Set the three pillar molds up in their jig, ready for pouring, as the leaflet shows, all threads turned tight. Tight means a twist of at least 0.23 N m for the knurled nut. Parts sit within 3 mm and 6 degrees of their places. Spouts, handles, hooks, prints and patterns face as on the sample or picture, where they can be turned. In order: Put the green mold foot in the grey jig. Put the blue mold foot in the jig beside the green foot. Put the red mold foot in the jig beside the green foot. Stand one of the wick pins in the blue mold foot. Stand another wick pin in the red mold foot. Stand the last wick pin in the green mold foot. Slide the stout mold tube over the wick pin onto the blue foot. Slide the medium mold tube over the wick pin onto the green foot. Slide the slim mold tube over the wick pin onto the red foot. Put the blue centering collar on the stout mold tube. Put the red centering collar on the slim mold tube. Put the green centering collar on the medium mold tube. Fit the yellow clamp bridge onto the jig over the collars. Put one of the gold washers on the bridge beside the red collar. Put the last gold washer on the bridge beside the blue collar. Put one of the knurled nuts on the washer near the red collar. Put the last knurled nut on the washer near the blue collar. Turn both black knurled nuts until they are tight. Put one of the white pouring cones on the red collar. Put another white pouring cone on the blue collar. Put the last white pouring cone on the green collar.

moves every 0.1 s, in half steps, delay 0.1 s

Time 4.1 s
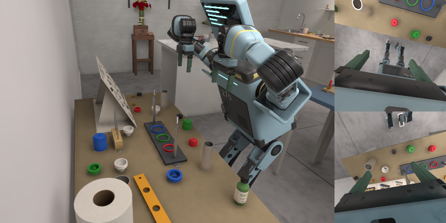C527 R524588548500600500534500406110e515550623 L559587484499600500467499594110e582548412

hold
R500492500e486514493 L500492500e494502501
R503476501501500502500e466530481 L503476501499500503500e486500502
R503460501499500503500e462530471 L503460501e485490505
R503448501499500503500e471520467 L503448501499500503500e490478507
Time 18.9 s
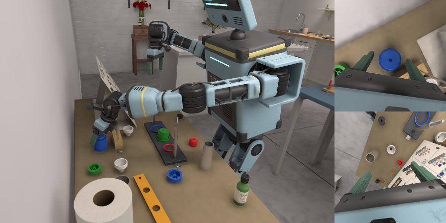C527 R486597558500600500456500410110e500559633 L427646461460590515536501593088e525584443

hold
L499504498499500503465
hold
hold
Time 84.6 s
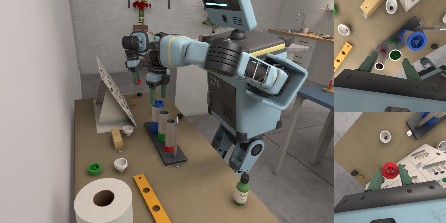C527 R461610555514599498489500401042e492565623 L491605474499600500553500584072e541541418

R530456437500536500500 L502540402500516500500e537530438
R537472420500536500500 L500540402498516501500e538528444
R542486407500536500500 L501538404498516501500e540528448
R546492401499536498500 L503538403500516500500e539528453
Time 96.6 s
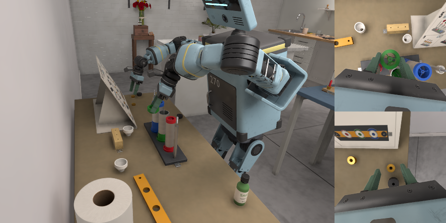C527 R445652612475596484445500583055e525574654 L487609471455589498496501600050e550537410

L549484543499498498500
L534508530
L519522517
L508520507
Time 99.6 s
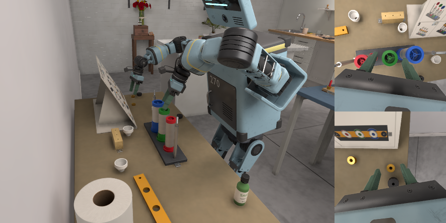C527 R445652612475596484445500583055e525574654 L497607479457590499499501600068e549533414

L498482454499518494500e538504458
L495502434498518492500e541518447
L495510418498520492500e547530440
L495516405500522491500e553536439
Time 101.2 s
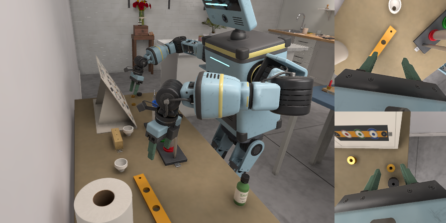C527 R445652612475596484445500583055e525574654 L496618398488599509564501576068e579555385

L496548407490530494500e476520505
L498572430488530494500e474530506
L499590456488530494500e472534507
L499600479490528494500e471538509
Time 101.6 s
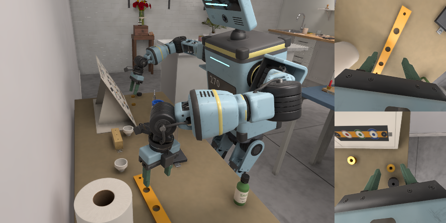C527 R445651612475595484445500583055e525574654 L496630380495600505580501560068e574560385

L499598494491524495500e473540508
L500574500493518499500
L503556501495512498500
L500528500
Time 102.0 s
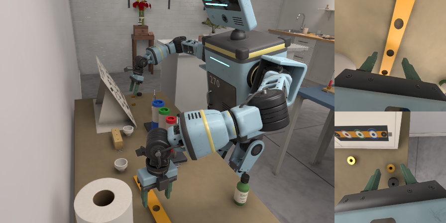C527 R445652612475596484445500583055e525574654 L496649378500600500588501547068e569568387

hold
L500500500500500500500
hold
L500502500
L500518500
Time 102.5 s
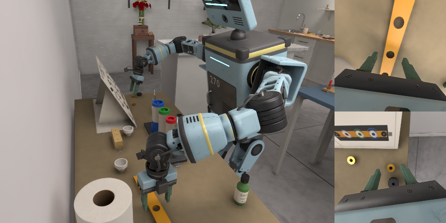C527 R445652612475596484445500583055e525574654 L496651378500600499589501545068e567569388

L500532500
L500534500
L500526500
L500514500
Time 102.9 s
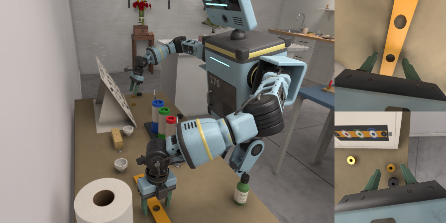C527 R445652612475596484445500583055e525574654 L496657378500600499589501545068e566572388

hold
L500500500
hold
L500500500500500500460
hold
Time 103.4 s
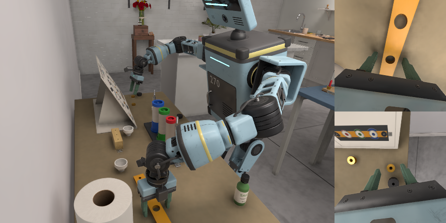C527 R445652612475596484445500583055e525574654 L496658378500600499589501545067e566573388

hold
hold
hold
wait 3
L500476500
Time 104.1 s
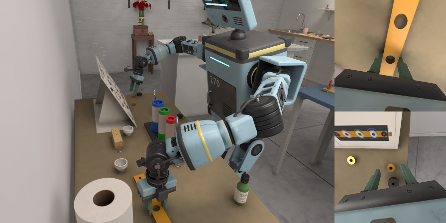C527 R445652612475596484445500583055e525574654 L496658378500600499589501545040e566573388

L500450504e509470496
L501422515e513456494
L502410532e517452494
L503414554500502500500e515456495
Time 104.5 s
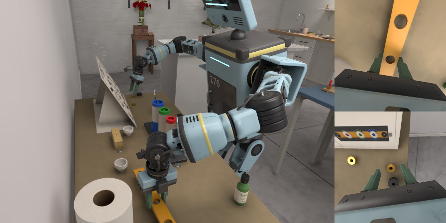C527 R445651612475596484445500583055e525574654 L496649379500600499589501545040e568568387

L503424572e511460499
L504438584502504499500e504466503
L505444590502504499500e496468506
L506452592e489474510
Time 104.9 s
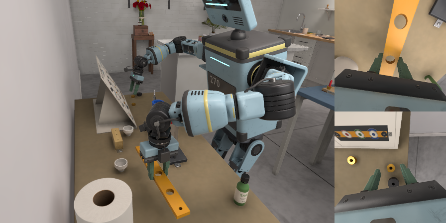C527 R445652612475596484445500583055e525574654 L496632394499600499590501544040e571559387

L504448593500504500500e486472513
L503448596e483464519
L505450595502504499500
L504448593
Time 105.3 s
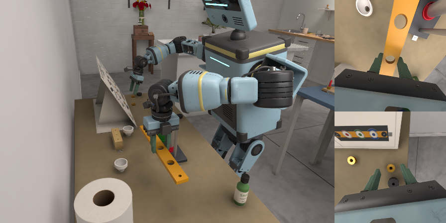C527 R445652612475596484445500583055e525574654 L497621414499600499591501542040e568552390

L504450593500504500500
L504448593500504500500
L504448593e469462537
L504450593500502500500e469458541
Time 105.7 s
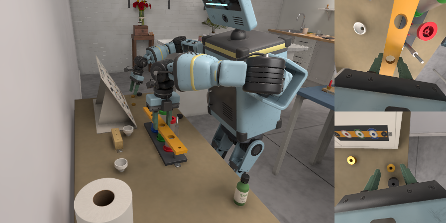C527 R445652612475596484445500583055e524574654 L497610435499600499592501540040e562546395

L504448593500504500500e468462544
L506450592e469466546
L504448593502504499500e469466550
L505452595e467468556
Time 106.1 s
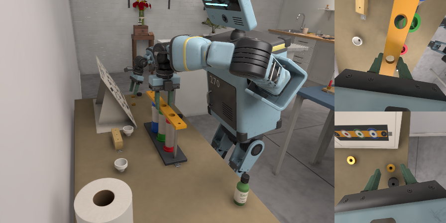C527 R445652612475596484445500583055e525574654 L498599456499600499593501538040e555537405

L504466593500504500500e467472557
L504496578e470484549
L502530561
L500548533
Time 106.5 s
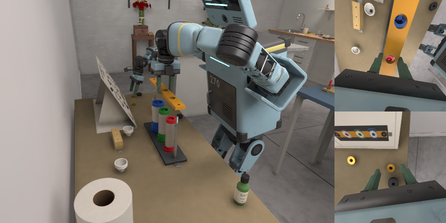C527 R445651612475595484445500583055e525574654 L498593475499600499593501536040e548531417

L499542512
L501522502
hold
L502498499500502500500
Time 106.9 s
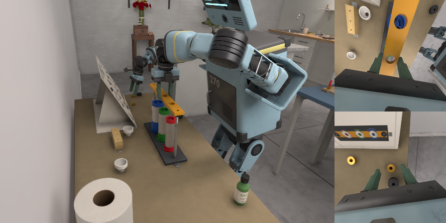C527 R445652612475596484445500583055e524574654 L498602480499600499593501536040e544535419

hold
hold
R500516500500500500495 L500510500
R500532500 L500520500500498500500
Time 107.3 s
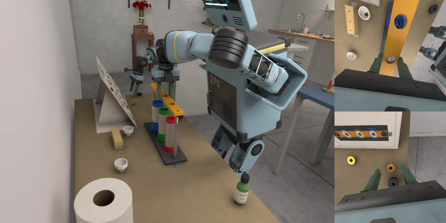C527 R445652612475596484445500583055e525574654 L498602480499600499594501535040e544535419

R500534500 L500522500
R499524498 L498518501
R500514500 L500524500
L500532500e496508500
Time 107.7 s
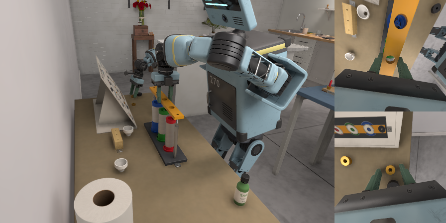C527 R445658612475596484445500583050e523575653 L498606480499600499594501535040e543537419

L500534500
L500532500
L500524500
L502516499
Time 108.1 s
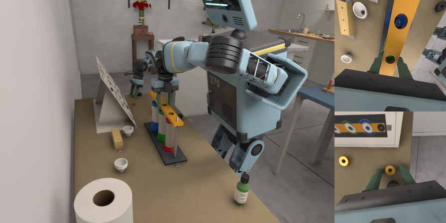C527 R445659612475596484445500583050e523575653 L498614480499600500594501535040e541540419

L502514499
hold
hold
hold
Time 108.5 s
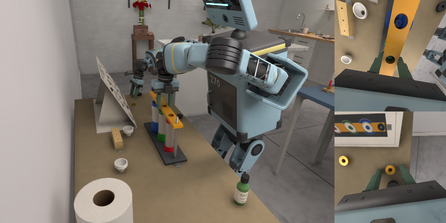C527 R445659612475596484445500583050e522575653 L498614480498600500594502535040e541540419

hold
hold
hold
R497498499
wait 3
L502490499
L500468500
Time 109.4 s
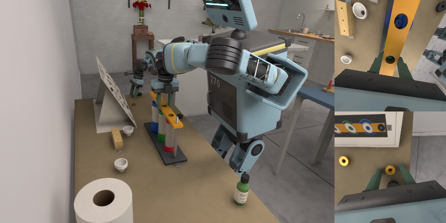C527 R445659612475596484445500583050e522575653 L498614480498600500594502535040e541540419

L498450501e513474500
L500450500e514472502
L502458499
L500468500
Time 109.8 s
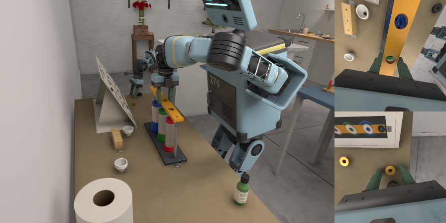C527 R445658612475595484445500583050e523575653 L498606480499600499594501535040e543536419

L498482501
hold
hold
L502500499501500502500
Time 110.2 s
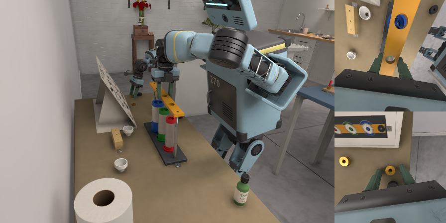C527 R445658612475596484445500583050e522575653 L498602480499600499593501535040e544535419

hold
L500498500
R500500500500500500469
L500500500496500497500
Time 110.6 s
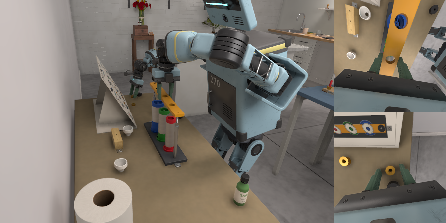C527 R445658612475596484445500583050e522575653 L498602480498600500593502535040e544535419

L500504500494500496500
L500512500495500498500
L500520500497500499500
L500520500
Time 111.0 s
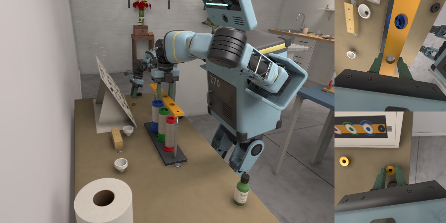C527 R445658612475596484445500583025e522575653 L498603480500600497593501536040e543535421

L500520500
L500524500
L500532500e493508503
L500534500
